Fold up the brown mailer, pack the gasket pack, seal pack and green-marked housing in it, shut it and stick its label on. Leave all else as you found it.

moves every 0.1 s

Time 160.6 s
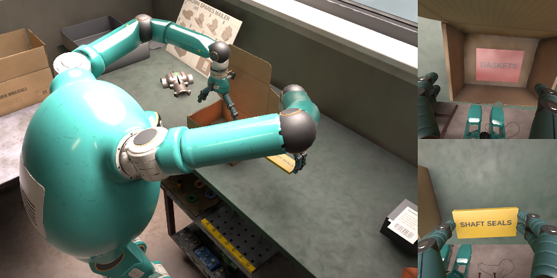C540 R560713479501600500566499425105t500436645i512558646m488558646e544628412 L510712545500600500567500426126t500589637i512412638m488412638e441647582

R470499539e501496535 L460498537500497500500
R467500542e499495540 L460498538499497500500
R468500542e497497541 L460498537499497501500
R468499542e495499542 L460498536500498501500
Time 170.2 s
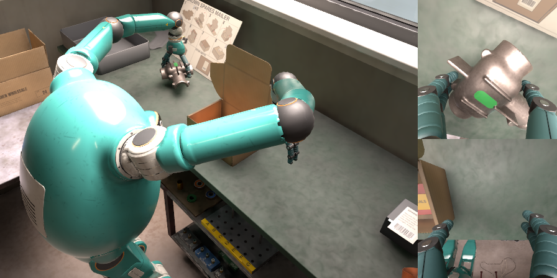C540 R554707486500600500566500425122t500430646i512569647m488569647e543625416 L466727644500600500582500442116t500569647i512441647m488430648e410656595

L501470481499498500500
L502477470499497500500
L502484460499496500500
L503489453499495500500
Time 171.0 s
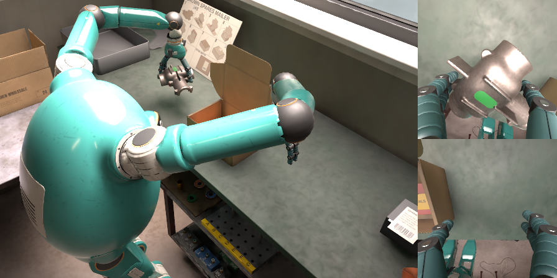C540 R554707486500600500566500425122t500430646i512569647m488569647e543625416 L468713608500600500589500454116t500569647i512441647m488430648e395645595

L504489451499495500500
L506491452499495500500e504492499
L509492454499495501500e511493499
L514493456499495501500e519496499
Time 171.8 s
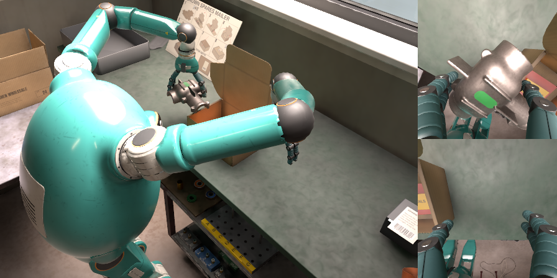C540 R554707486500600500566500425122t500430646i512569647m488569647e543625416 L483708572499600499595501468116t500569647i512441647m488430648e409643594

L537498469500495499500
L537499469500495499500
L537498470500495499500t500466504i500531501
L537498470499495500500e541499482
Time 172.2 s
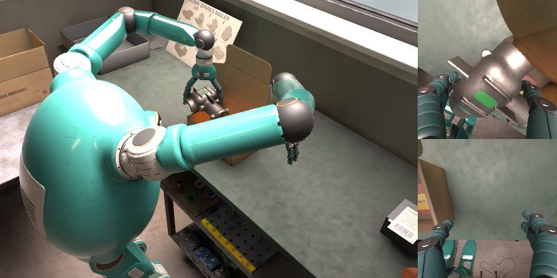C540 R554707486500600500566500425122t500430646i512569647m488569647e543625416 L497708560499600499597501475116t500569647i512441647m488430648e428644589

L537499470499495500500
L537499469500495499500
L534499471500495499500
L521498482
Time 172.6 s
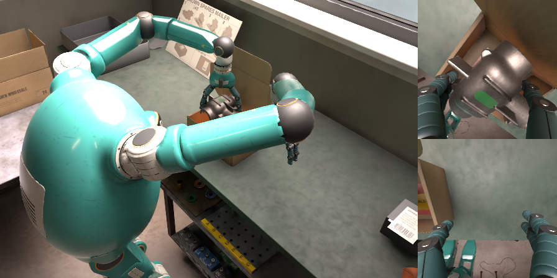C540 R554708486500600500566500425122t500430646i512569647m488569647e543625416 L514708545499600499598501483116t500569647i512441648m488430648e445645579

hold
hold
hold
hold
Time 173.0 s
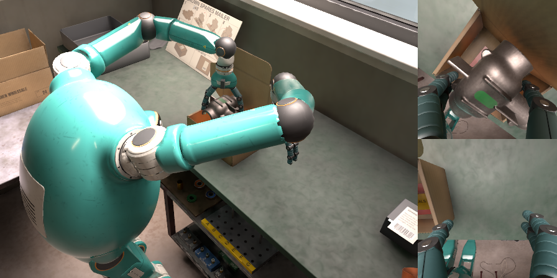C540 R554707486500600500567500425122t500430646i512569647m488569647e543625416 L514708545499600499599500483116t500569647i512441648m488430648e446645577

hold
L499510499
L497521499
L497527499
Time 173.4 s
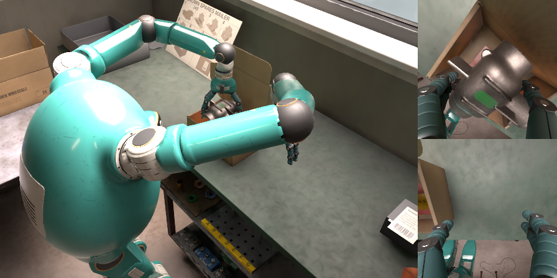C540 R554708486500600500566500425122t500430646i512569647m488569647e543625416 L513714545499600499598501483116t500569647i512441648m488430648e446647578

L499526500
L500527500
L499528500500499500500
L499526499
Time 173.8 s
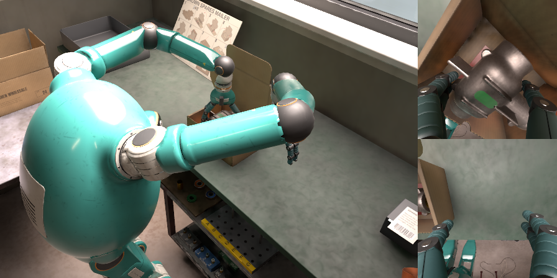C540 R554707486500600500566500425122t500430646i512569647m488569647e543625416 L513725545499600499599501483116t500569647i512441648m488430648e447654578

L500524500
L500518500t500467504i500532501
L500513499
L500506499
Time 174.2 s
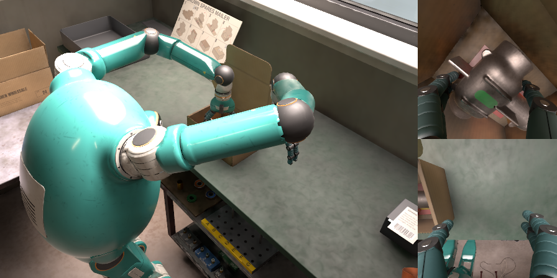C540 R554707486500600500566500425122t500430646i512569647m488569647e543625416 L513734545499600499599501484116t500569647i512442648m488430648e448659577

hold
hold
hold
R504489504500511509500t500509500i500492500m500492500 L500500500t500483504i500516502m500515504
R508478508501521518500t500512500i500488500m500488500 Lt500499500i500500501m500500501
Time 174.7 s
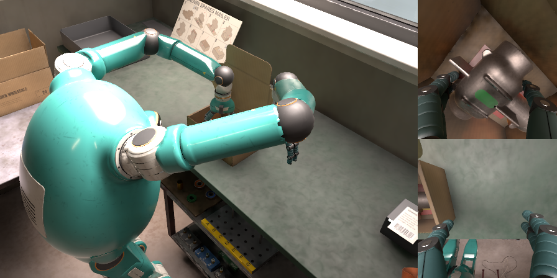C540 R555706486495600500561503421118t500432646i512567647m488567647e543625416 L513735545499600499599501484117t500570647i512442648m488431648e448659577

R510474510502525521500t500511500i500489500m500489500 Lt500501500i500498500m500498500
R510474510501526522500t500507500i500489500m500489500 L500498500t500502500i500498500m500498499
R509474509501526522500t500504500i500489500m500489500 L500489500t500503500i500497500m500497498
R509475509501526521500t500504500i500489500m500489500 L500479500t500504499i500490500m500495497
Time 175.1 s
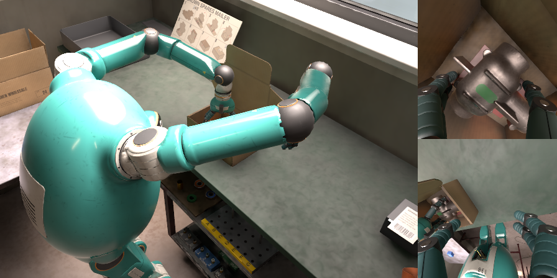C540 R558696490469595508529518406094t500443646i512554647m488554647e545628419 L513734545499600499599500484122t500572646i512439648m488428648e447658577

R509474509501526521500t500506500i500489500m500489500 L500465500i500488499m500496498
R509475508501526522500t500508500i500489500m500489500 L499455501i500491498m500499500
R509475508501525522500t500509500i500488500m500489500 L494455506500498500500i500495498
R509475508501525521500t500509500i500488500m500488500 L486462511500496500500
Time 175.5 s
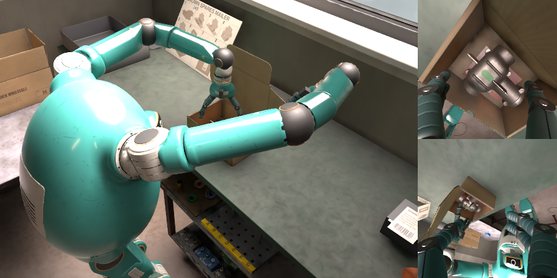C540 R562683495445578529478521405071t500452646i512539647m488539647e546632421 L512716546500600499599500485126t500576646i512427647m488424646e445649579

R508475508501526521500t500509500i500488500m500488500e501502494 L474475522500491501500e472481517
R507476509502526521500t500508500i500488500m500488500 L463485531500487501500
R505477513502523519500t500511500i500489500m500489500 L458490535500485501500
R503478517501519516500t500512500i500494500m500494500 L457491536500485500500
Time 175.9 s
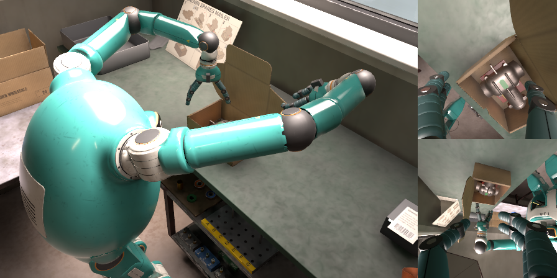C540 R565674499440562551443512419049t500461646i512527647m488527647e546633418 L500708556500600499600500499126t500576645i512425646m488425646e429643588

R499481524500515513500t500512500i500496500m500495500 L457491536500485500500
R496484530501511510500t500506499m500498499 L458491536500485500500
R492487537501507505500t500504499i500495499m500495499 L463491536500486499500
R490488542500503502500t500504500i500499500m500499500 L470491536501486496500
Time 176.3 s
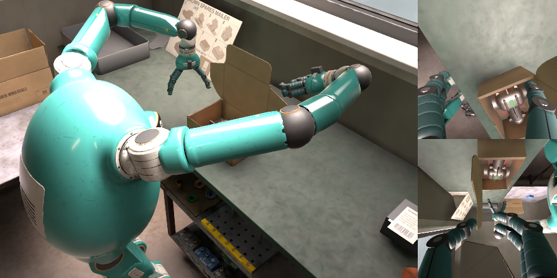C540 R564665513442551564426501433031t500473645i512521647m488521646e546633421 L481704574502600499597499524126t500576645i512425646m488425646e407640594

R488489545500501501500t500503499i500498499m500498499 L481491535502487490500
R488491544t500507498i500496499m500496499 L493491534503488484500
R492494527t500501500i500500499m500501500 L507491532505488478500e464494497
R498498509t500504500i500498500m500498500 L516491530506490475500
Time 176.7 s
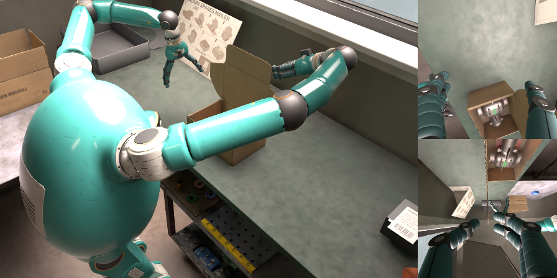C540 R559661530442550564426500433023t500478644i512518646m488518646e545632435 L477700589524597506588476541126t500576645i512425646m488425646e389638594

Rt500500501i500503501m500503501 L512494518504494484500
L504498506501498494500
R500501500
hold
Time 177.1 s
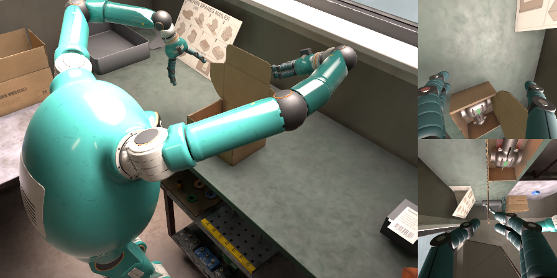C540 R559661530442550565425500433025t500478645i512520647m488520647e545633435 L481698594537592510581462545126t500576645i512425646m488425646e384638593

R499501500 L503500502501499498500t500495500i500504500m500505500
R495504505e499497502 L514497513504495487500t500487500i500512500m500513500
R490509511 L526494525506492475500i500513500m500512500
R486511514 L532493528506493474500t500490500i500512500m500511500
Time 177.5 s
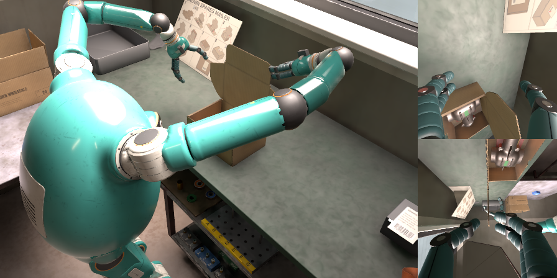C540 R557663532442550565425500433025t500478645i512521647m488521647e544632436 L487697599553583517569446547112t500565646i512436647m488436647e382639593

R486511514 L536493524505494479500t500493500i500512500m500511500
R486511514 L541493519504496487500t500494500i500512500m500512500
R488510513 L541494514t500494500i500512500m500512500
R493506508 L526496508t500494500i500512500m500512500
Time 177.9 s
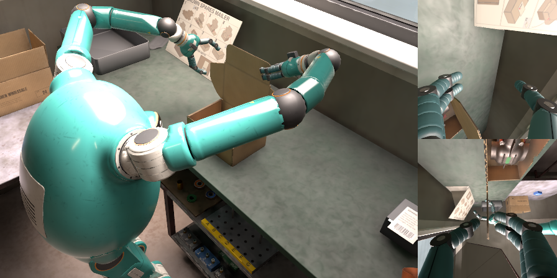C540 R551668538442550565426500433025t500478645i512521647m488521647e544633438 L504694608567570524554431548090t500557646i512450647m488449647e390644595

R497502502 L509499502t500493500i500512500m500512500
Lt500492500i500511500m500511500
Lt500491500i500505500m500505500
Lt500491500i500504500m500504500
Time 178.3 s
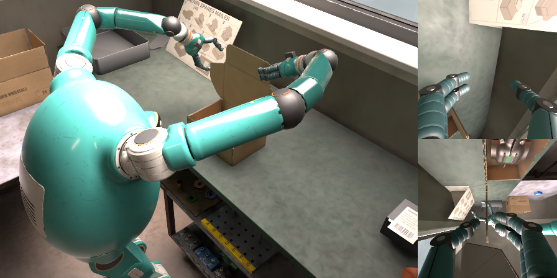C540 R550668539442550565426500433025t500478645i512521647m488521647e544633438 L506693608567570525554431548071t500550646i512462647m488461647e392645595

Lt500491500
R501501500 Lt500501500i500501500m500501500
L499500501t500493499i500508499m500508499
Lt500497500i500501500m500501500
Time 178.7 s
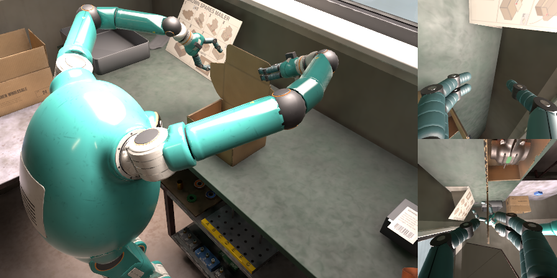C540 R551669539442550565425500433025t500478645i512521647m488521647e544634438 L506693608567570525554431548061t500543646i512465646m488464647e392645595

Lt500495500i500499500
Lt500498500
hold
Rt500504500i500495500m500495500
hold
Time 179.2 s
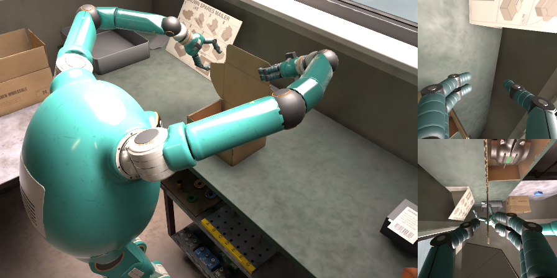C540 R551669539442550565425500433024t500479645i512520647m488520647e544634438 L506693608567570525554431548056t500537646i512464646m488465647e392645595

Rt500504500i500495500m500495500
Rt500504500i500495500m500495500
Rt500504500i500495500m500495500
Rt500504500i500495500m500495500
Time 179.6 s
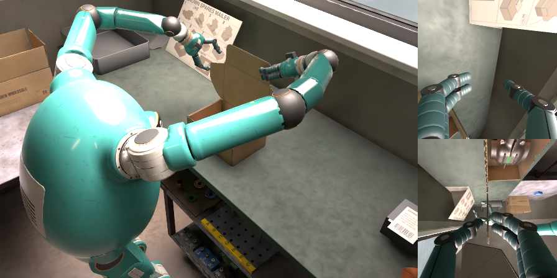C540 R551669539442550565426500433012t500484645i512514647m488514647e544634438 L506693608567570525554431548056t500537646i512464646m488464647e392645595

Rt500504500i500494500m500495500
Rt500504500i500494500m500495500
Rt500504500i500494500m500495500
Rt500504501i500495500m500495500
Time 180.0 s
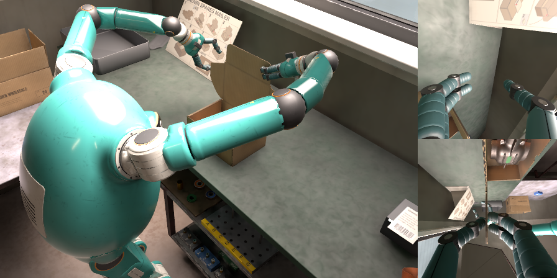C540 R551669539442550565426500433003t500488645i512508647m488509647e544634438 L506693608567570525554431548056t500537646i512464646m488464647e392645595

Rt500500501i500498499m500498500
Rt500511495i500490495m500491496
R500500500t500523486i500481489m500483490
Rt500531479i500475485m500477486
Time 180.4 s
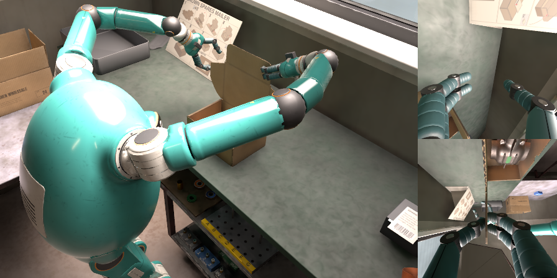C540 R551669539442550565426500433000t500491645i512506646m488505646e544634438 L506693609567570525554431548056t500537646i512464646m488464647e392645595

Rt500529480
Rt500529481i500475486m500477487
hold
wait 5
R499499499502500498500
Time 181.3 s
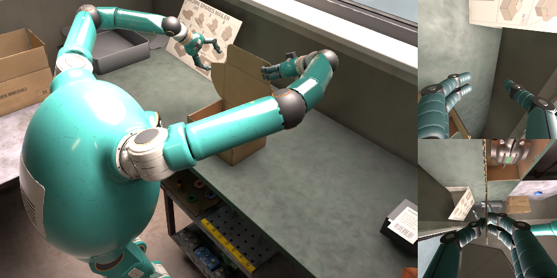C540 R551669539442550564426500433000t500492644i512506646m488505646e544634438 L506693608567570525554431548056t500537646i512464646m488464647e392645595

R497499497506500493500
R495500495511500488500
R493502493515500483500 L500499500
R491503491519501479500
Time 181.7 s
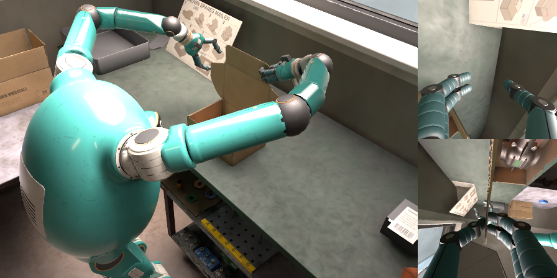C540 R549669537450549572428522435000t500492645i512506646m488504646e546633428 L506693609567570525554431548056t500537646i512464646m488464647e392645595

R490506489522501476500
R490509489524500474500i500473485m500480488e502512460
R491512490525500473500
R493515492525500473500t500530480m500482490
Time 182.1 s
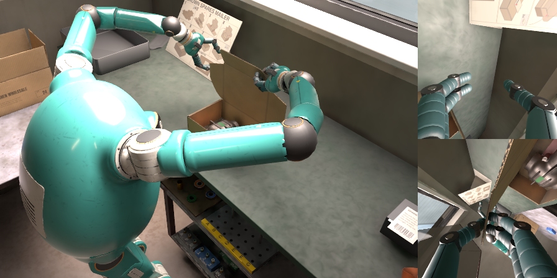C540 R544671533467537587445567451000t500491645i512507646m488502645e546637411 L506693608567570525554431548056t500537646i512464646m488464647e392645595

R494517493524500473500
R496519494524500473500 L501500500
R497520496525500473500e498567483
R499520497526500473500e493577488
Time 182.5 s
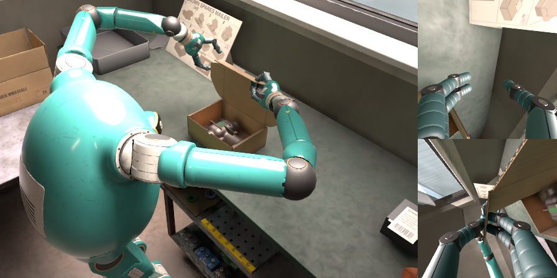C540 R541676531478515596479596480000t500491645i512506646m488503646e547659401 L506693608567570525554431548056t500537646i512464646m488464647e392645595

R500519498526500473500e485587495
R503519500526500473500e476592503
R506519501526501474500e469586512
R508518501525501475500e466573520
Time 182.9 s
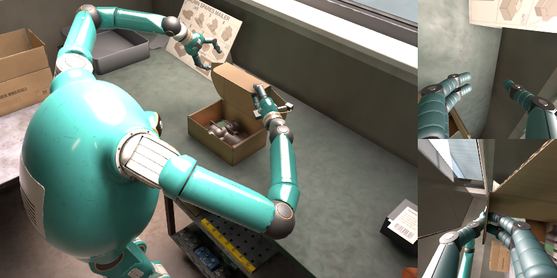C540 R541683531478489597519597516000t500491645i512506646m488503646e538694402 L506693608567570525554431548056t500537646i512464646m488464647e392645595

R507516502522500477500e468558525
R505513503517500483500e476539524
R502508502509501492500
hold
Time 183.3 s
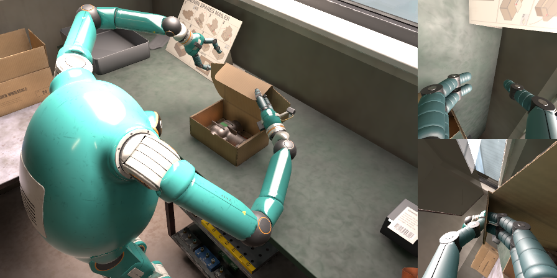C540 R543687532473473592542583537000t500491645i512506646m488503646e529710410 L506693608567570525554431548056t500537646i512464646m488464647e392645595

R500501500500500500500
hold
R500499499496500505500t500518490i500485493m500489494
R497493498487500514500t500502499i500498499m500499499
